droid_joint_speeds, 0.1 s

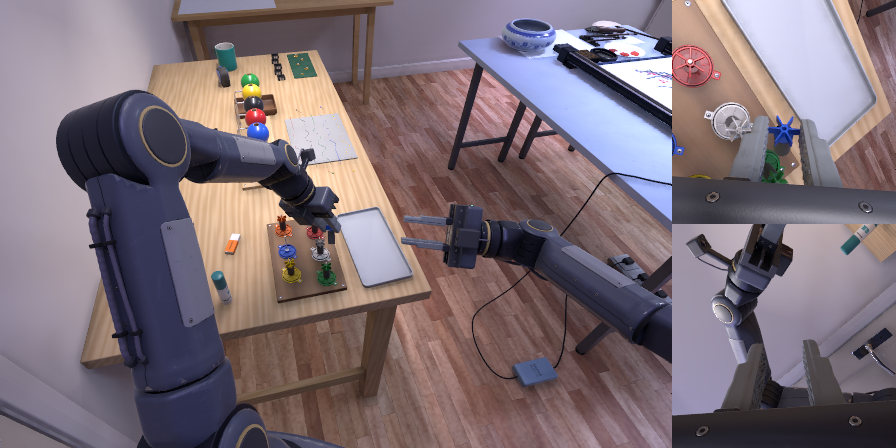R joints 16 78 51 67 23 66 23, 515 117 222, -34 94 4, -63 -19 -75, 29. L joints 20 32 2 92 9 39 -23, 547 297 116, 31 -34 -89, 3 -93 36, 24. Torso joints 509. Camera 46 36 723, 62 30 -73, 44 -90 0

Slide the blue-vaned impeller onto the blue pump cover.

[0.00, 0.00, 0.00, 0.00, 0.00, 0.00, 0.00, 0.74, 0.69, -0.21, 0.52, 0.22, 0.28, -0.20, -1.16, 1.00, 0.000]
